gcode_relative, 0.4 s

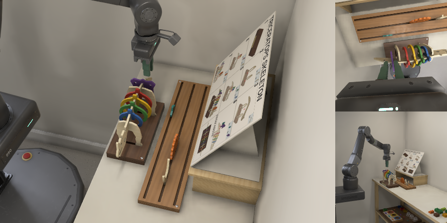R 537 243 206, 1 -3 -100, 3 -100 3, 16. Camera 880 -601 1072, -20 62 -76, 95 32 0

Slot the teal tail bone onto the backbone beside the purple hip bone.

G91 G1 X19.5 Y7.1 Z-7.7 A0.4 B-0.1 C-21.9 S16.2
